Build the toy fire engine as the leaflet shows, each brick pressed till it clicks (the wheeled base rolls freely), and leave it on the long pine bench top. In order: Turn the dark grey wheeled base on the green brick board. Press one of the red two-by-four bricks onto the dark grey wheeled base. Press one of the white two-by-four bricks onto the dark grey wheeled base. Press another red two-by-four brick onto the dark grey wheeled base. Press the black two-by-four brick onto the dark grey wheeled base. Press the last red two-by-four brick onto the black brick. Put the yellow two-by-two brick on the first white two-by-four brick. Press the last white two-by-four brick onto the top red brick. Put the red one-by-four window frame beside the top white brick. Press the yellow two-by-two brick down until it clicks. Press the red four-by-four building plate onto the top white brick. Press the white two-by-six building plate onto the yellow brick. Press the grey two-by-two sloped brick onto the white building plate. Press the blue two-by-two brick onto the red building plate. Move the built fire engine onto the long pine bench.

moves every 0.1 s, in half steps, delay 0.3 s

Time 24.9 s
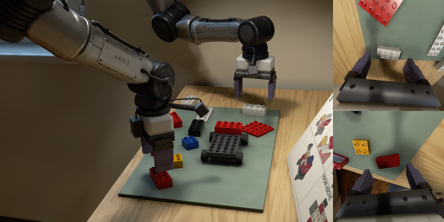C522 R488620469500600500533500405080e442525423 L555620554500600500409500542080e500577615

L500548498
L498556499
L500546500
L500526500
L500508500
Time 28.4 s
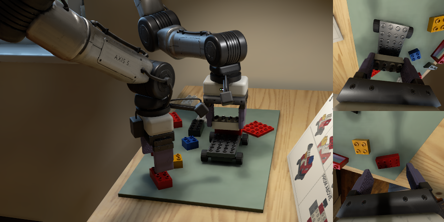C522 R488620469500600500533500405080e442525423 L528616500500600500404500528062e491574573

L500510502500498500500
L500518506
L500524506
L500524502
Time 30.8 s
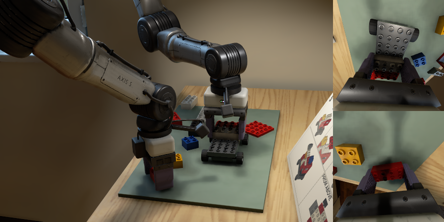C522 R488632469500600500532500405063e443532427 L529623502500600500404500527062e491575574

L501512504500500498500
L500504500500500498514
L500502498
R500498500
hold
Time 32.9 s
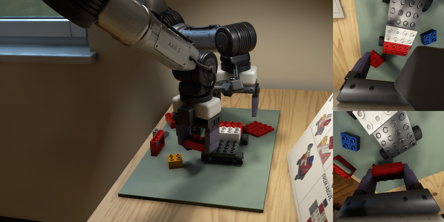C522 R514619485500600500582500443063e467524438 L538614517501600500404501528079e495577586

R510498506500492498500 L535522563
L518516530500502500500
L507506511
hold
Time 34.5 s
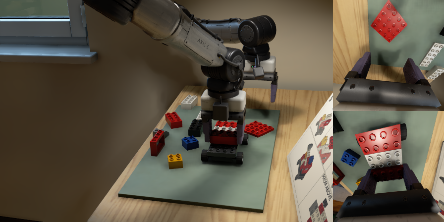C522 R527622493500600500596500472063e477527451 L554618544500600500405500531079e501577605

R500506500
R500510498
R500514498
R499518496
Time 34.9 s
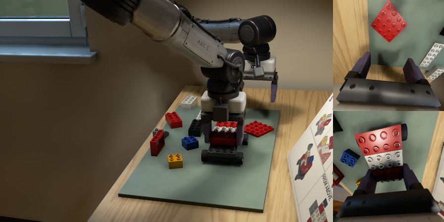C522 R527623493500600500596500473063e477527451 L554618544500600500405500531079e501577605

R499522496e502508508
R499524494498500500500
hold
hold
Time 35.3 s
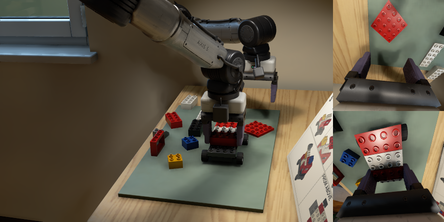C522 R527623493500600501596500473063e477528451 L554618543500600500405500531079e501577605

hold
R500520498
R500516500
R500506502
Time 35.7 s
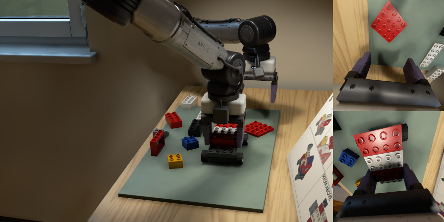C522 R526624493500600501596500473063e477528451 L554618543500600500405500531079e501577605

R501502504498500499514
R500500502
hold
R500500498500500500500
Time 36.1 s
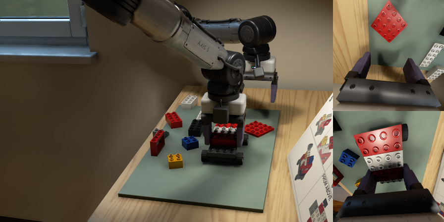C522 R527624493500600501596500473063e477528451 L554618544500600500405500531079e501578605

hold
R502500500
hold
hold
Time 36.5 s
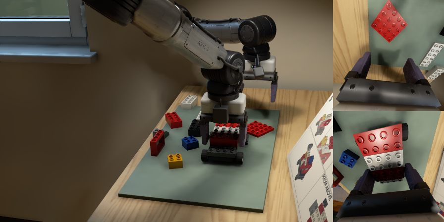C522 R526624493500600500596500473077e477528451 L554618544500600500405500531079e501578605

hold
hold
R499486502500502500500
R497460505500504500500
R495452514500522500503
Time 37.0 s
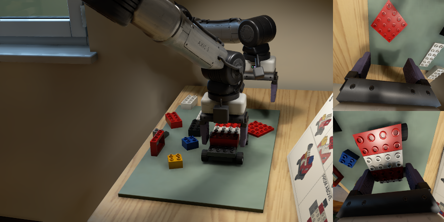C522 R527624493500600500596500473077e477528451 L554618544500600500405500531079e501578605

R488468528500550500500e503486495
R479484549500568500500e506502509
R470492570500574500500e506514517
R467496574500576500500e506524523
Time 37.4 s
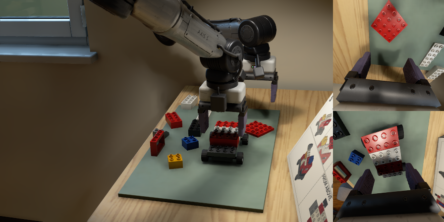C522 R526616495500600500592500462077e477524449 L554618543500600500405500531079e501578606

R470500570500576502500
R472500567500576502500
R471502571500576500500
R469506572500576500500
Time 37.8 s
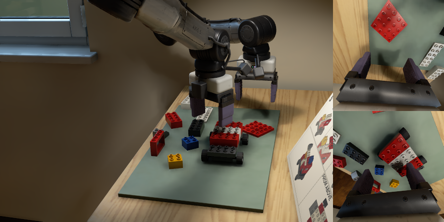C522 R520615509501600500560500420080e478526452 L554618544500600500405500531079e501578605

R471512565500578500500e496542534
R478518551500568500500e495538530
R487524536500552500500e492536527
R491524521500532500500e490528519
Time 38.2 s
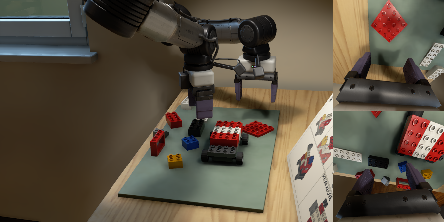C522 R514616523500600500509500400080e478534458 L554618544500600500405500531079e501577605

R496514509500514500500
hold
hold
hold
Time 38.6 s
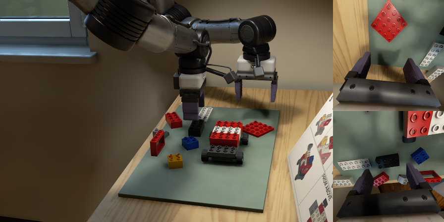C522 R511620530500600500476500403080e477542464 L554618544500600500405500531079e501578605

R500526498
R500550498
R500556500
R500544502
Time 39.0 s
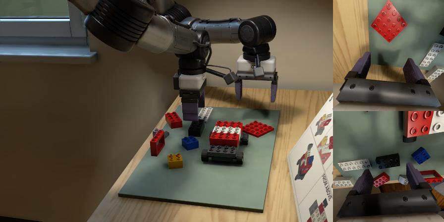C522 R512620530500600500476500403080e476542464 L554618544500600500405500531079e501577605

R500526500
R500510500
hold
R500500500500498498470
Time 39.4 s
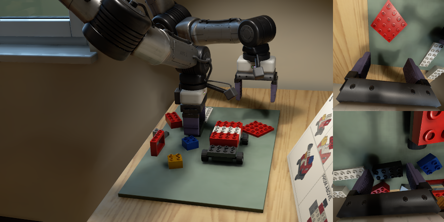C522 R512630530500600500476500403080e474547468 L554618544500600500405500531079e501577605

hold
R500500498500500500500
hold
R502500500
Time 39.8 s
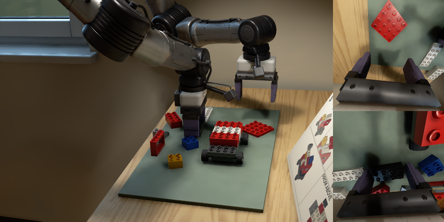C522 R511631530500600500477500403080e474548468 L554618544500600500405500531079e501577605

hold
hold
hold
R501466496e510478483
